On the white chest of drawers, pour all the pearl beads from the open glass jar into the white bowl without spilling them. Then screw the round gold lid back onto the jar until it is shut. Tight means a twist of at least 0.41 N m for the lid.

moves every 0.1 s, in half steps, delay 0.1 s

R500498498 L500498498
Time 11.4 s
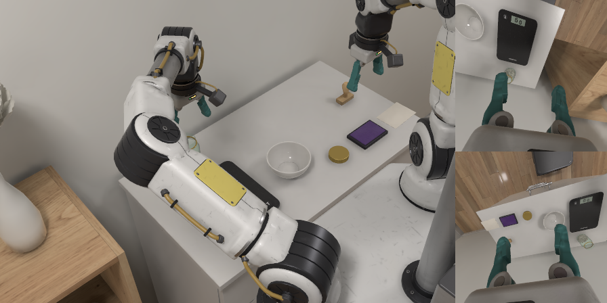C545 R563695493500600500423500436072e581605426 L466699469500600500423500436072e463640390

R500502498 L500502498
R502514498e500514502 L500514498e500516500
R502528496e500532500 L502528496e500532500
R500542496e500544500 L502542496e500544500
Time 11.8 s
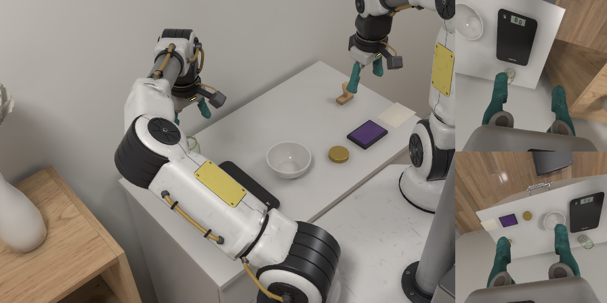C545 R564697493500600500423500436072e581606427 L466701469500600500423500436072e463641390

R500550498e500546506 L500550498e498548502
R500550498e500544508 L500550498e498548502
R500546498e500544504 L500546498e500546502
R502542498e500544500 L502542498e500544500
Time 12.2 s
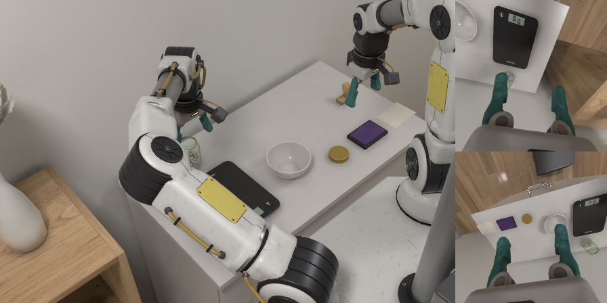C545 R563707493500600500423500436072e581615427 L466711469500600500423500436072e463650390

R502542498e500544502 L502542496e500546500
R502542496e500544502 L502542496e500544500
R500542498e500544502 L500542498e500544502
R500540498e500544500 L500540498e500544502
